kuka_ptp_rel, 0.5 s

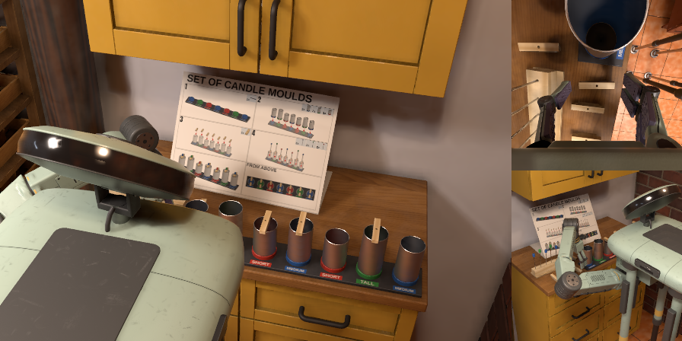R joints -89 101 60 129 56 97 36, 528 81 56, 3 -18 -98, -99 -12 -1, 84. Torso joints 611. Camera -478 -339 1017, 78 16 -60, 22 -97 3

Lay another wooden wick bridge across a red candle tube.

PTP_REL {A1 0.04, A2 -0.80, A3 1.56, A4 0.56, A5 1.19, A6 -0.36, A7 0.13}
